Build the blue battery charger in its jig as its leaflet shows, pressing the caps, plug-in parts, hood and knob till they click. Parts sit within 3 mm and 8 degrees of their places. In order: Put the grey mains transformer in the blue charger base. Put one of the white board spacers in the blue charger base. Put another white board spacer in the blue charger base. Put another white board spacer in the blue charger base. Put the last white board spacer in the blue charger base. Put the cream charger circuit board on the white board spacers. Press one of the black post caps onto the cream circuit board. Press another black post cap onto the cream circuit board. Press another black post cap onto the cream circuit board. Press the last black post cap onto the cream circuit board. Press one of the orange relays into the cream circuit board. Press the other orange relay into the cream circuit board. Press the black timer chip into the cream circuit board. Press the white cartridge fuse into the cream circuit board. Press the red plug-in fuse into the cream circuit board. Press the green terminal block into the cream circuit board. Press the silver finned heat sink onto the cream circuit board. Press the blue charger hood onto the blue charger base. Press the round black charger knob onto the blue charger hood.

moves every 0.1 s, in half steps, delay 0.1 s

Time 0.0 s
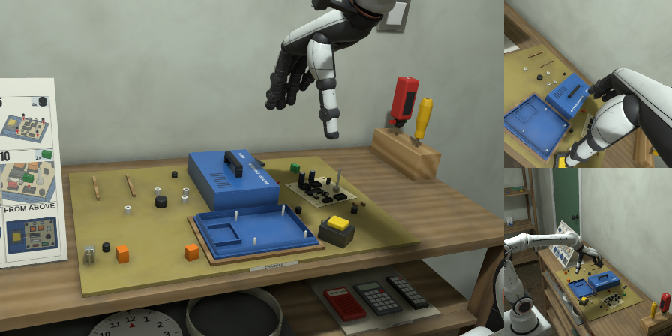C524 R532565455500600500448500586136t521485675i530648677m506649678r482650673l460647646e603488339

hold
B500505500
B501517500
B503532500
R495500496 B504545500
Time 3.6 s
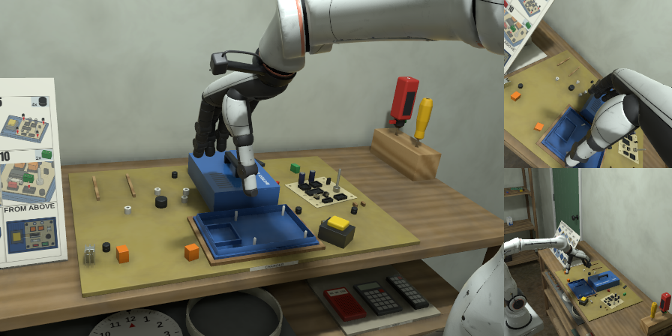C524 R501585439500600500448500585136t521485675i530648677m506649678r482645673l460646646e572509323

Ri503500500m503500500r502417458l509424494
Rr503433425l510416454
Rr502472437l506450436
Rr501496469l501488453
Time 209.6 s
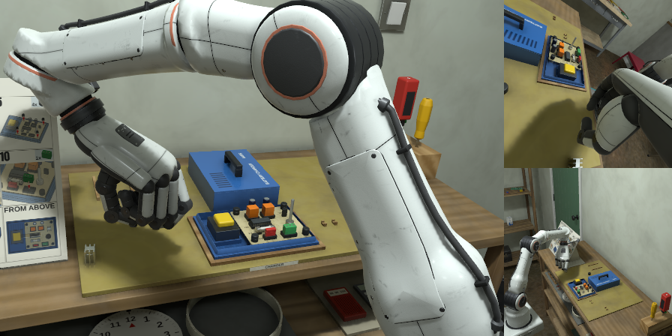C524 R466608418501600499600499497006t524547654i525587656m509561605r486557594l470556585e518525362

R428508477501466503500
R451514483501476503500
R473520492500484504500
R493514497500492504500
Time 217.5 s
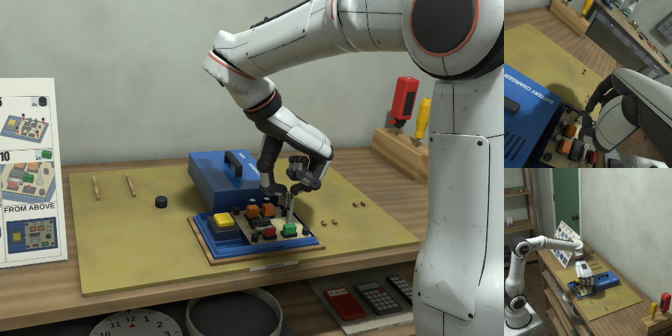C524 R532606456500600499595500532000t524551655i527581657m509563590r486561580l468560573e553510356

R501500498506504500500
R501502496508504501500
R501504496510506502500
R501504496512508502500
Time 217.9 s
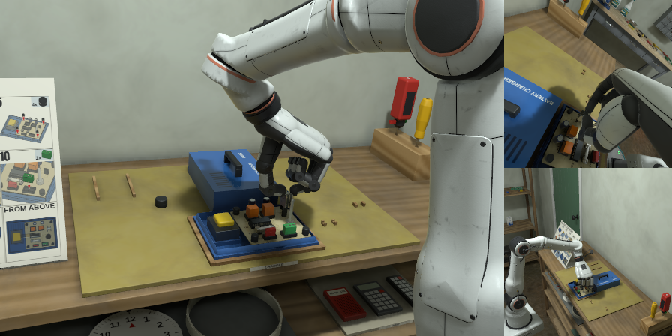C524 R532607456499600506596499528000t524551655i527581657m509563590r486561580l468560573e553510354

R501502498510506502500
R501500498506504502500
hold
hold
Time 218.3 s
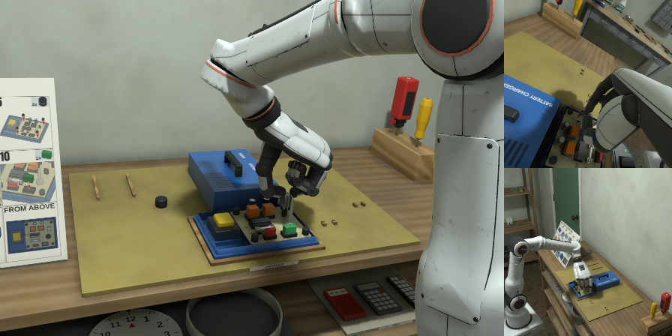C524 R532607456498599510597499526000t524551655i527581657m509563590r486561580l468560573e554510353

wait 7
R502498501502498501500
hold
hold
hold
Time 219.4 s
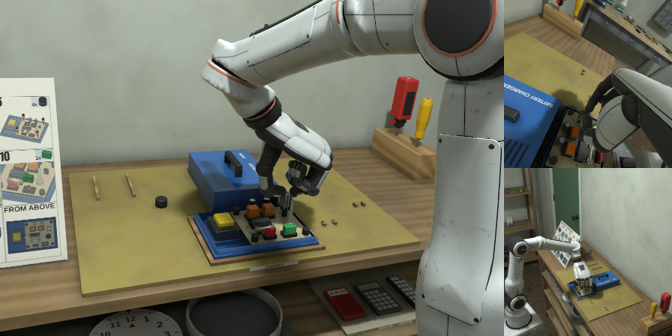C524 R532607456498599511596499527000t524551655i527581657m509563590r486561580l468560573e554509352

R501500498
R501502498
R501504498t502509495i501491495m500501499r499500499
hold
R503504499
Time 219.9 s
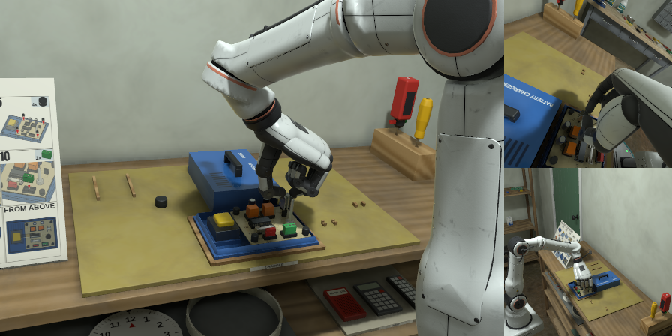C524 R532608456498599511596499527000t525551655i526581657m509564589r485561579l468560572e554509353

R503504499
R503504499
hold
R500500500
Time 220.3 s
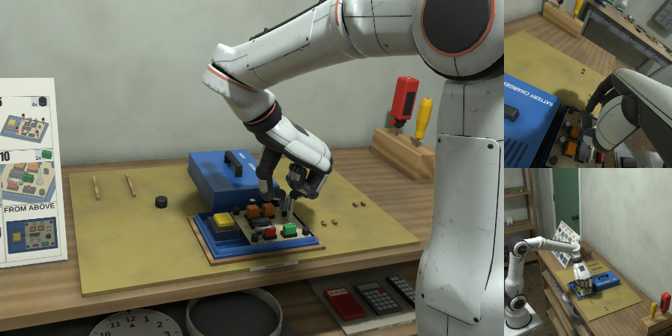C524 R532608456498599511596499526000t525551655i526581657m509564589r485561579l468560572e554510353

hold
hold
R501502498t502511495i502490495
R501506498t502512494i502489494
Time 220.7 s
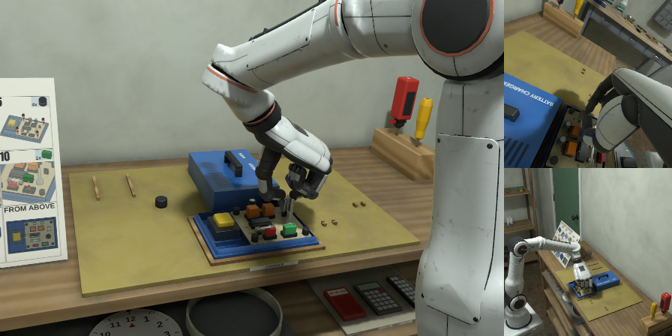C524 R532609456498599511596499526000t525551655i526581657m509564589r485561579l468560572e554510353

R503508499t502513494i502488494
R502506501
R500506500
R501506498
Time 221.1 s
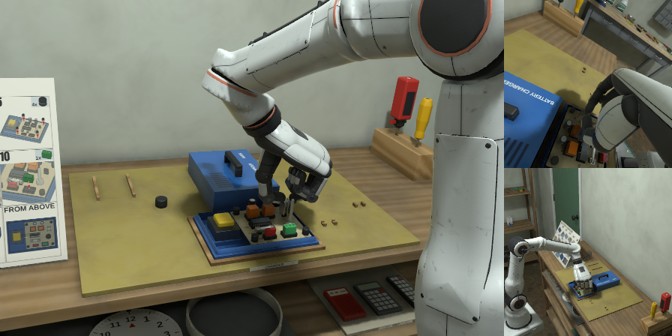C524 R532611456498599511596499526000t525551655i527581657m509564589r485561579l468560572e554510354

R501506498
R500506500
R500508500
R501508498
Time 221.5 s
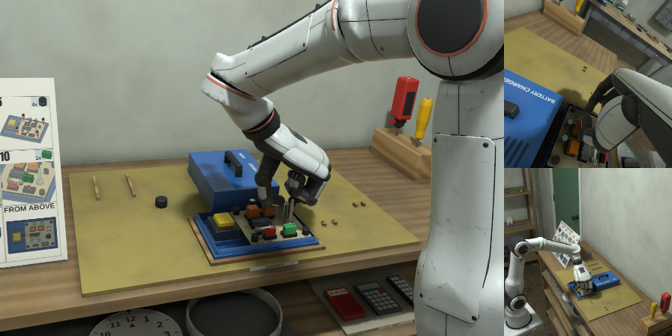C524 R532612456498599511596499526000t525551655i527581657m509564589r485561579l468560572e553510354

R501508498
R500512500
R500516500
R500518500
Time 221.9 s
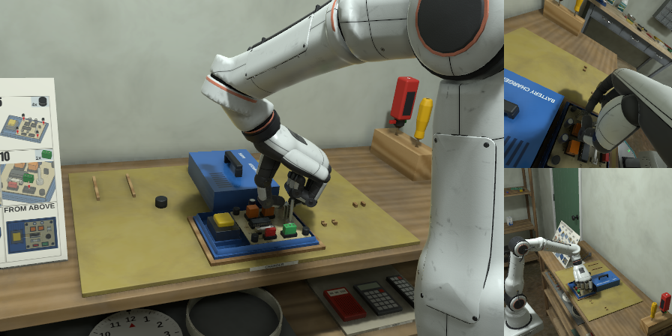C524 R532612456498599511596499526000t525551654i527581657m509564589r485561579l468560572e553510354

hold
hold
R500508500t501506497i501493497
R501500498t500501500i500499500
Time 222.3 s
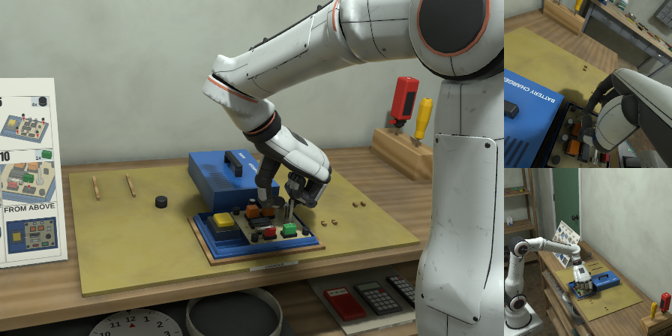C524 R532612456497599511596500526000t525551654i527581657m509564589r485561579l468560572e553510354

R500496500501500498500t500499500i500501500
R500496500t500498500i500502500
R501494498t500497500i500503500
R503490499500498500500t500493500i499507500m500498506r500498505l501497503
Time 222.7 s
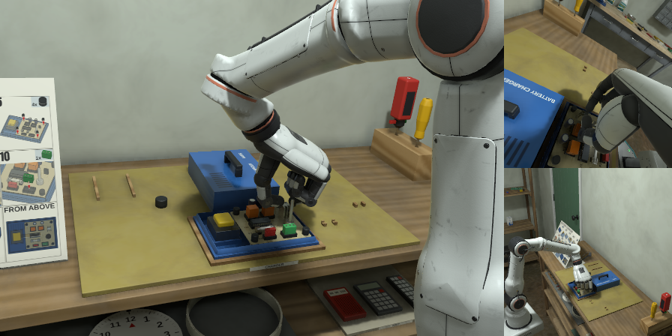C524 R532611456498599511596499527004t525549655i526584657m509564589r485561580l468560572e554510354

R503480499500494500500t500495500m500497510l500498504
R502472501500488500500i499504499m500497511r501496506l501497508
R500468500500474500500m500500509r500498507l501499505
R503466499498460499500i499500500m500501506r500499506
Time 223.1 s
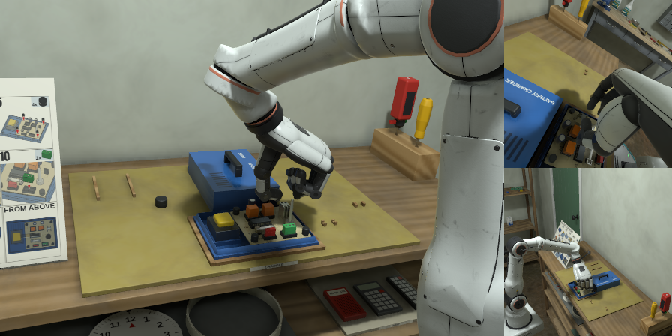C524 R532607456497599511593499537010t525544655i525589656m509561602r486557587l469556580e556509349

R502464501498452499500r500501505l501500502
R498462506498446499500m500500502r500500503l501500502
R491468512500444500500r500500503l500500502
R487476518500444500500l500500502
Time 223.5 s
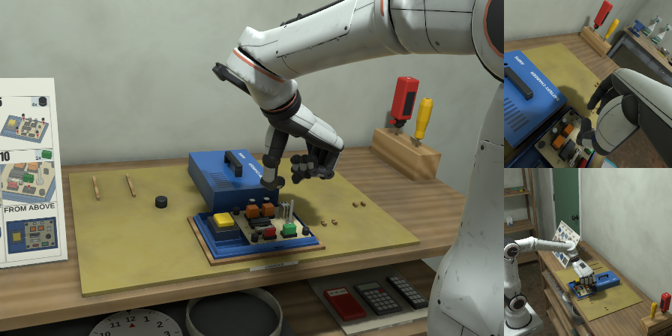C524 R531599457494600507572499570010t525544655i525589657m509561605r486557593l469556582e563508339

R483482523500444500500
R483486523500446500500l501499502
R483492523500446500500
R482494525502444501500
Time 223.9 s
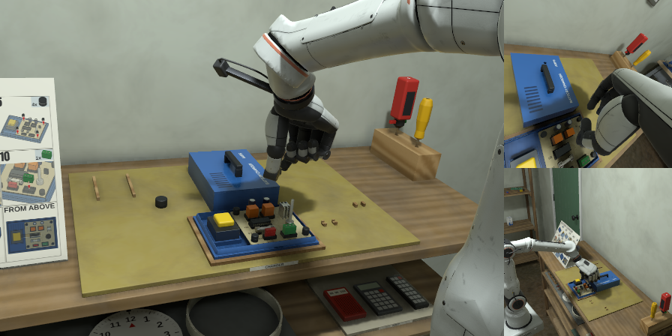C524 R526597463494600502531500595010t525544655i525589657m509561605r486557594l470555585e564508336

R482494525502446501500
R483494523502448501500
R485496522502450501500
R485498522502452501500
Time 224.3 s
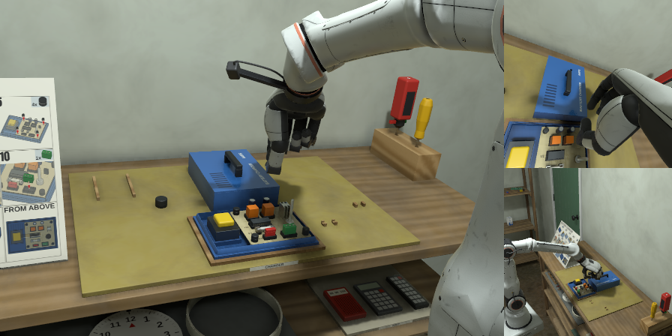C524 R523596467495600500496500600010t525544655i525589657m509561605r486557594l470555585e564508339

R484498520501454503500
R484498520501454503500
R486498520501454503500
R484500520502454501500
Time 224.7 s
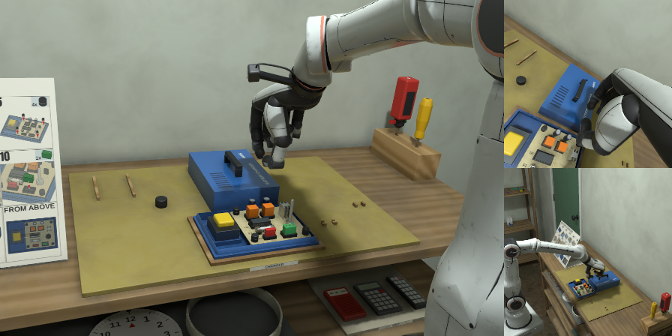C524 R519596472497600499458500591010t525544655i525589657m509561605r486557594l470555585e562508346

R483500521502452501500
R481500523499448502500
R481500523499446502500
R481500523499444502500
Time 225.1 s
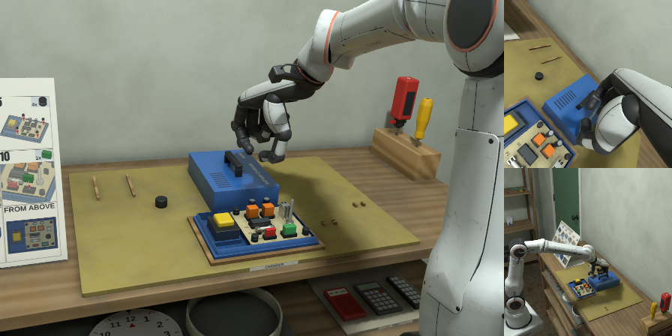C524 R515596477499600498425500567010t525544655i525589657m509561605r486557594l470555585e560510358

R479500522499444502500
R480500524499444502500
R480500524499444502500
R477502526499444502500
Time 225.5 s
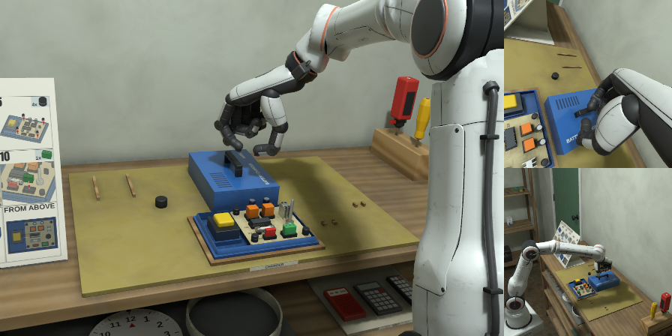C524 R511596482500600499406501535010t525544655i525589657m509561605r486557594l470555585e559516375

R477504526499444502500
R477506526499446502500
R477506526499446502500
R478510524499448502500
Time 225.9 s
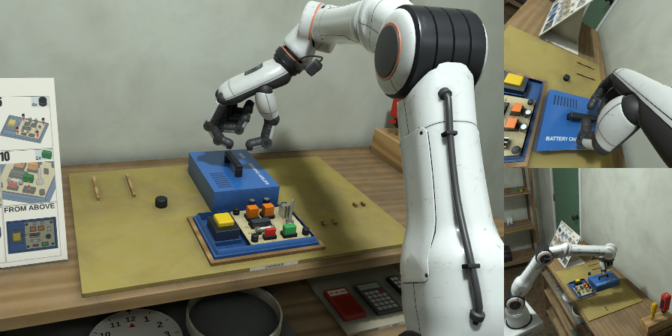C524 R506597488500600501400500493010t525544655i525589657m509561605r486557594l470555585e555528393

R482516519498456499500
R488518510498464499500
R492518503497474501500
R498512499497486501500
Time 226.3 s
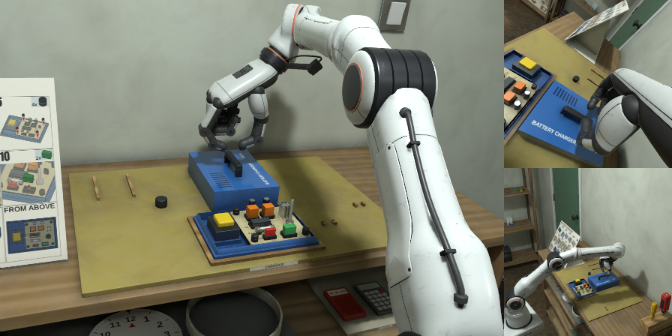C524 R504601491500600500407500464010t525544655i525589657m509561605r486557594l470555585e551541405

hold
hold
hold
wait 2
R502502494500504500500
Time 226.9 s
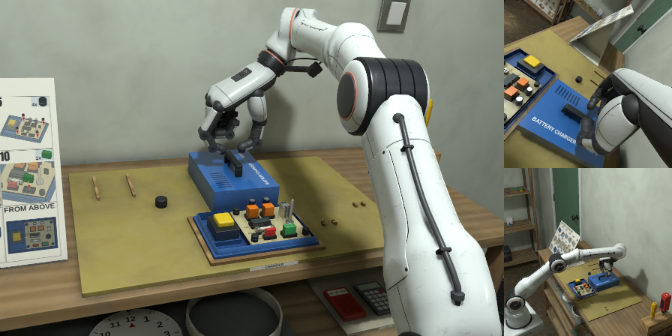C524 R504601491500600500407499464010t525544655i525589657m509561605r486557594l470555585e551542406

R503506493500506500500
R504508491500506500500
R502508494503506499500
R501508496
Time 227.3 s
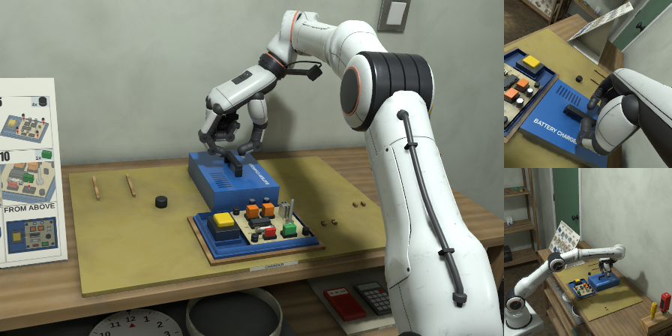C524 R504603490500600500405500467010t525544655i525589657m509561605r486557594l470555585e552539404

R501510496500502500500
R501510498
R501508498500502500500
R501510498
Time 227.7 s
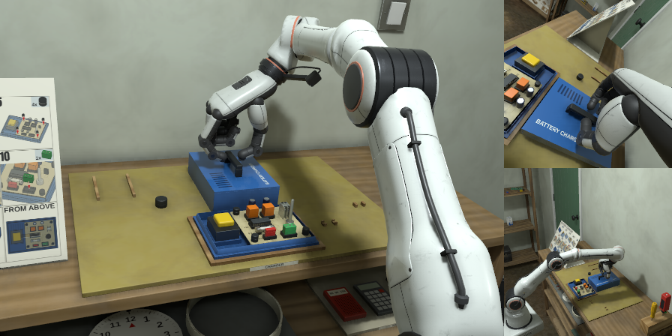C524 R504605490500600500405500469010t525544655i525589657m509561605r486557594l470555585e552538403

R501506498
hold
hold
hold
hold
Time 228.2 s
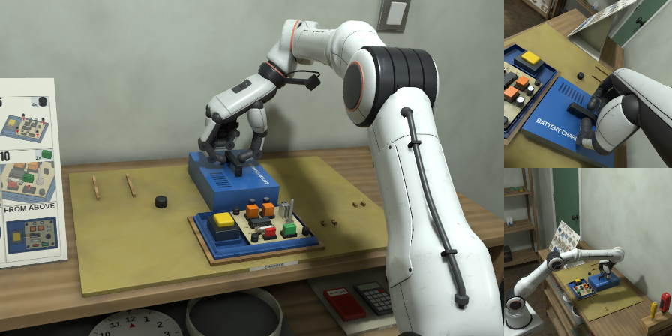C524 R504607490500600500405500470010t525544655i525589657m509561605r486557594l470555585e552538403

hold
R499498497
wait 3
Rt500504500i501496500
Rt500505500i501494500
hold
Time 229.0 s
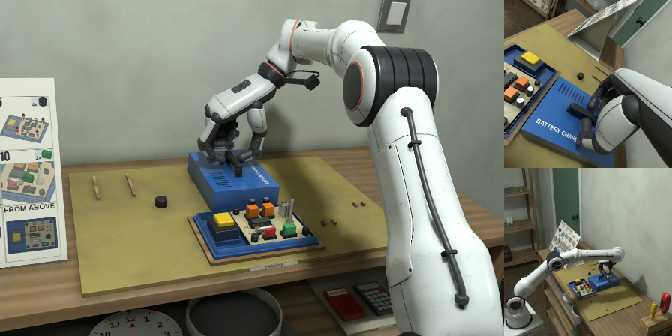C524 R504607490500600500405500470005t525547655i525586657m509561605r486557594l470555585e552538403

Rt500498500i501494500
Ri501494500
R501498498i500494500
Rt500501500i500499499
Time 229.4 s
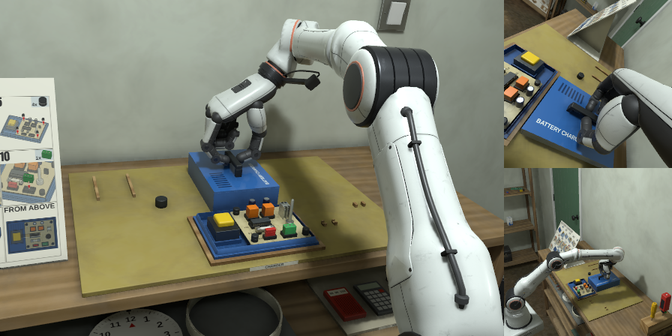C524 R504607490500600500405500470004t525546655i526580657m509562605r486557594l470555585e552538403

Rt500505498i500498497m500500498r500500498l500501498
Rt501508497i501494496m500499495r500500496l501500496
Rt501510496i502492495r500500496l501501496
Rm500500495r500500496l501501496
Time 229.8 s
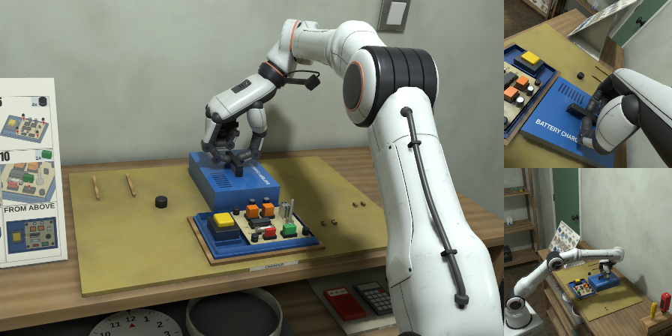C524 R504607490500600500405500470001t525548654i526579656m509561602r486557591l470556582e552538403

Rt501509497i502491496m500500495r500500496l501501496
Rm500500496r500501496
Ri501491496m500500496r500501496l500501497
Rm500500496r500501496l500501497
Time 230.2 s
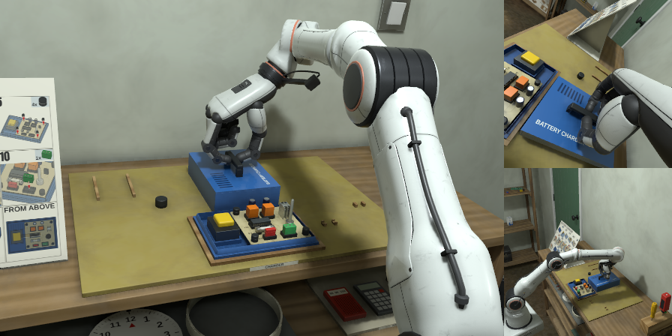C524 R504607490500600500405500470000t525549654i527578656m509561595r486557585l470557577e552538403

R501496498t501509496m500500496r500501496l500501497
R501492496m500501497r499501497l500501497
R501484496500502500500
R501476498500506500500m500502498r499502498l500501498
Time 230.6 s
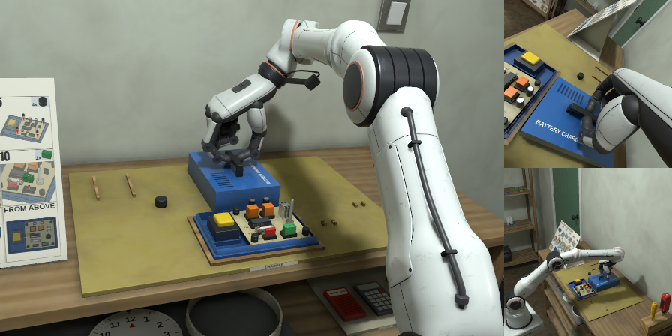C524 R504606489500600500405500470000t525549654i527579656m509562591r486558581l469559573e552538403

R501468498500512500500
R501458498500520500500
R501450498502526501500m500501499r500502499
R501448496502530501500
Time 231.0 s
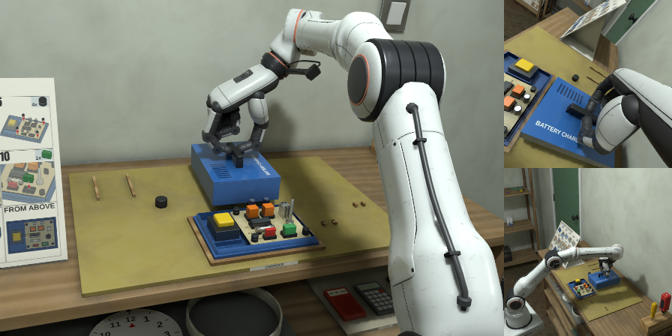C524 R504598490500600500401500484001t525549654i527579656m509564589r486560580l469559572e553533398

R503446493501534503500
R505450482501536503500
R508458473500536500500
R511466466500536500500
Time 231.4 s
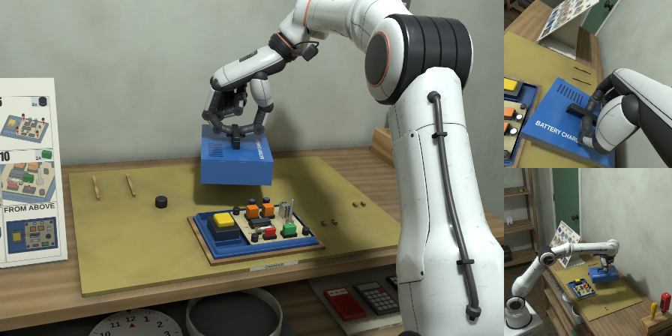C524 R505589487499600499400499507001t525549654i527579656m509564589r486561579l469559572e556523386

R513476460502536501500
R515484456502536501500
R513488456502536501500
R513492456502536501500
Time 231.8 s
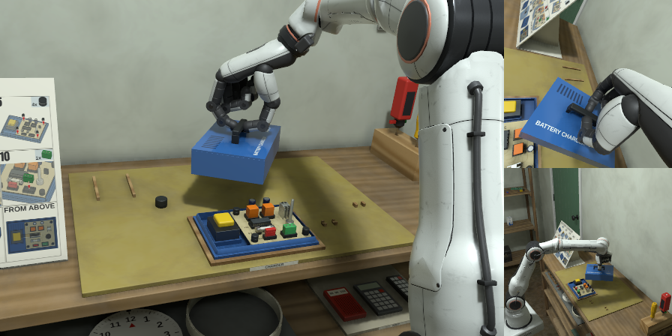C524 R508584478498600500408499538001t525549654i527579656m509564589r486561579l469559572e559513368

R513492456500534500500
R515494456500534500500
R515496456501534498500
R513496456501536498500
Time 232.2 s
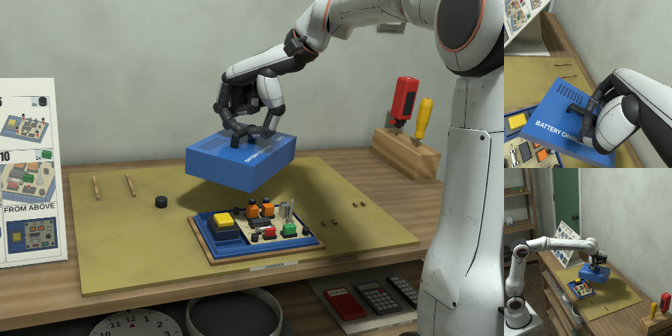C524 R510584469498600500421498561001t525549654i527579656m509564589r486561579l469559572e561509351

R513496454501536498500
R513496454500534500500
R516496453500534500500
R515498450501536498500
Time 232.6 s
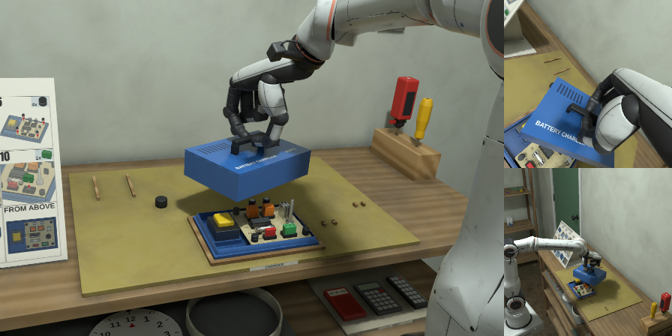C524 R513584460497600501438497579001t525549654i527579656m509564589r486561579l469559572e565508335

R515500450501534498500
R513500454501530498500
R513504460501526498500
R511508472498520499500
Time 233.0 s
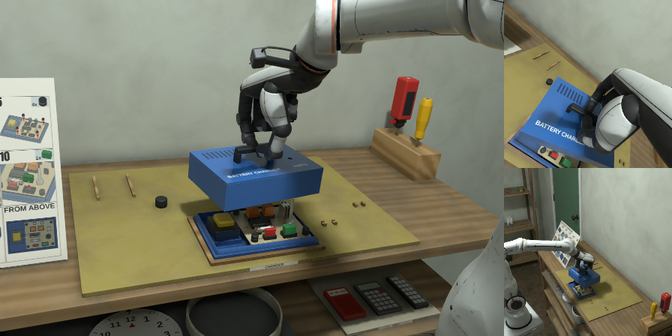C524 R516584449498600503462496592001t525549654i527579656m509564589r486561579l469559572e570509322

R506510483498514499500
R502506494
hold
R500498500
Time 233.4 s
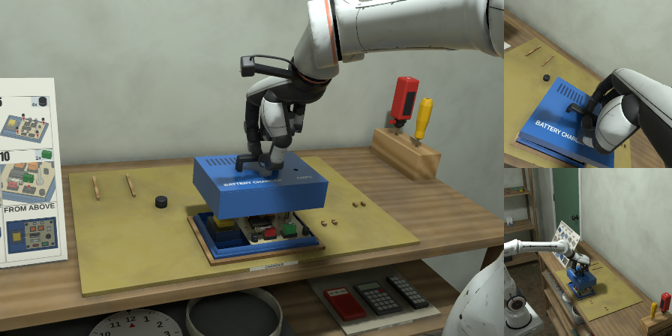C524 R517586447498600503468496595001t525549654i527579656m509564589r486561579l469559572e571510320

hold
hold
hold
hold
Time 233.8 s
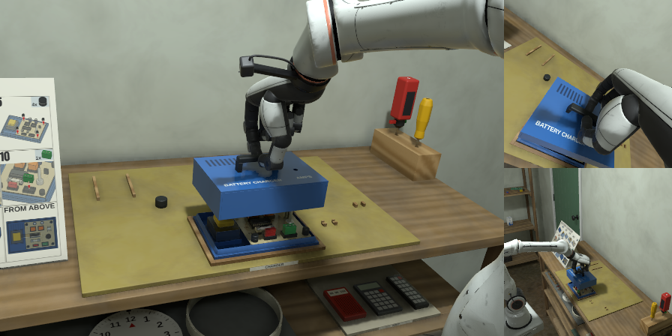C524 R517586447498600503468497595001t525549654i527579656m509564589r486561579l469559572e571509320

R502500501
hold
hold
Rt502509496i501492496
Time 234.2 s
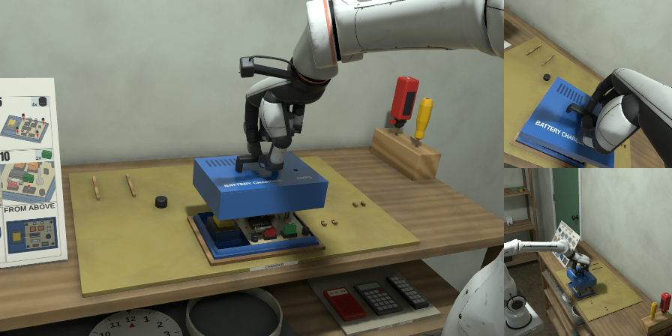C524 R517587447498600503468497595001t525549654i527579656m509564589r486561579l469559572e571509320

hold
R501504496
R502514494
R503524497503500499500
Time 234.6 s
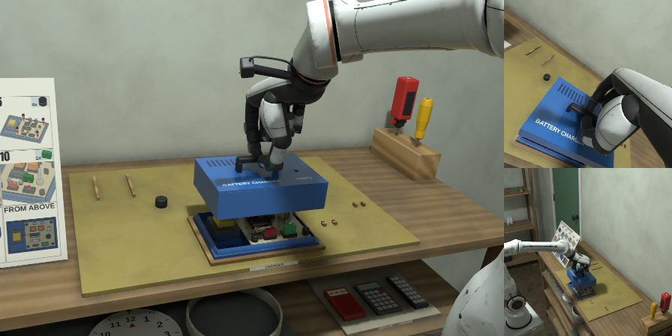C524 R517588447498600503468497595001t525549654i527579657m509564589r486561579l469559572e571510320

R503530499
R501528498
R501528498
R501526498
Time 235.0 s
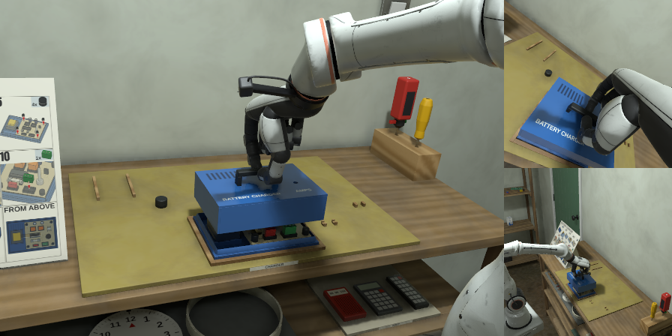C524 R518595446499600504468496595001t525549654i527579657m509564589r486561579l469559572e571509320

R501526498
R502516501
R502504501
hold
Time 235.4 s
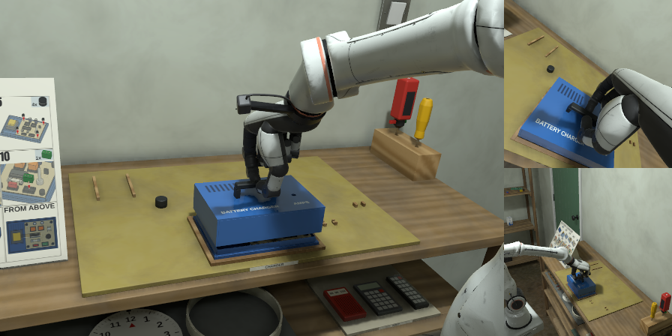C524 R518599447499600504468496595001t525549654i527579657m509564589r486561579l469559572e570509321

hold
R500500500
R500500500502500501500
hold
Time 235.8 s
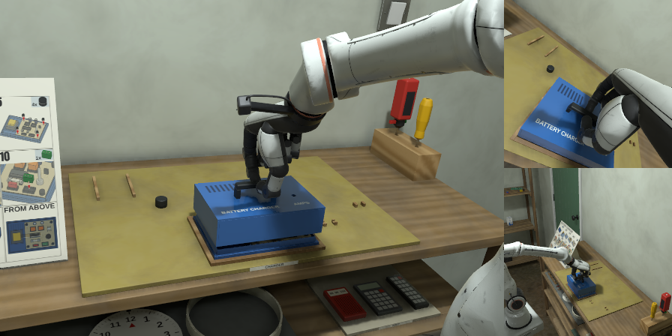C524 R517599446499600504468496595001t525549654i527579657m509564589r486561579l469559572e570509321

R502500501
R502500501502502501500
R500502500
R500502500
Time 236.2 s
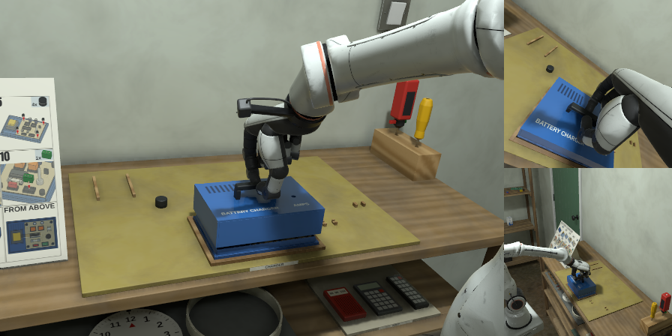C524 R517599447498600505468494595001t525549654i527579657m509564589r486561579l469559572e571509321

R500504500
R503504499
R501504498
R500504500
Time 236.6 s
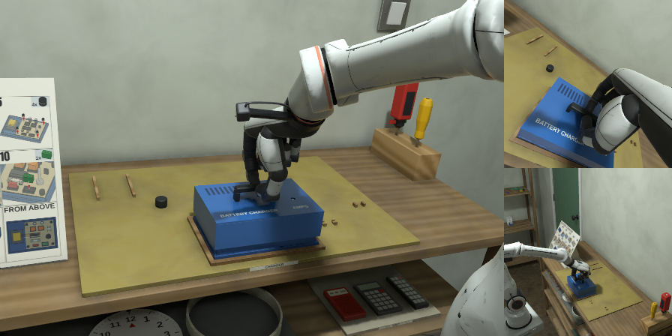C524 R518601447498600505468494595001t525549654i527579657m509564589r486561579l469559572e570509321

R500504500
R503504499
R503504499
R500506500
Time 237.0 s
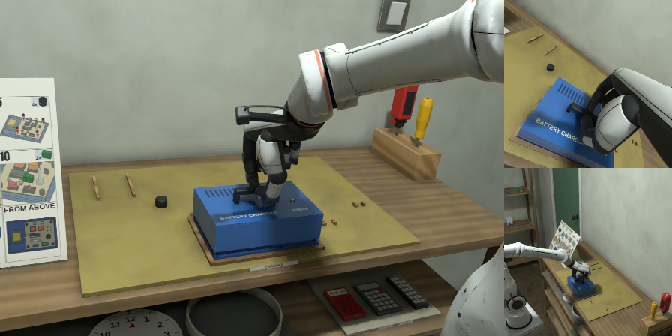C524 R518602447498600505468494595001t525549654i527579657m509564589r486561579l469559572e570509322

R500504500
hold
hold
R500502500t501511495i501490495l500500501
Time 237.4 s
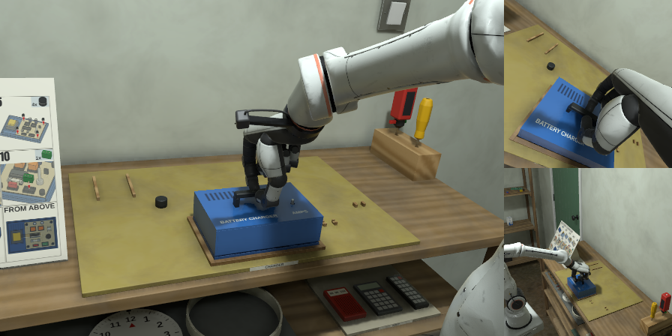C524 R518603447498600505468494595001t525549654i527579657m509564589r486561579l469559572e570509322

R500506500t502514494i502487493
R501508498
R503510499t502515494i502486493l501500500
R503512499i503486493
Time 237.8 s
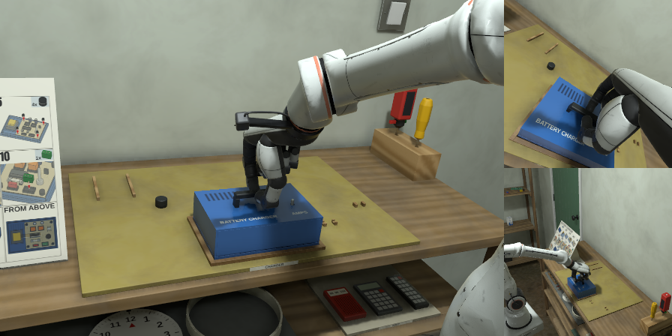C524 R517604447498600506468494595000t525550653i526578656m509564589r486561579l468559572e570509322

R501514498
R501518498
R501522496
R501524496
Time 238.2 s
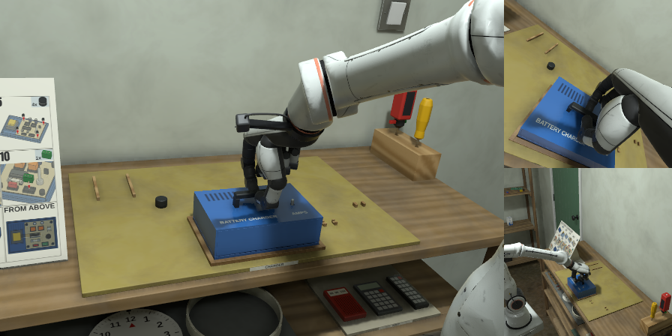C524 R517604447498600506469493595000t525550653i528578656m509564589r486561579l469559572e570509322

R501526496
R501526496
hold
hold
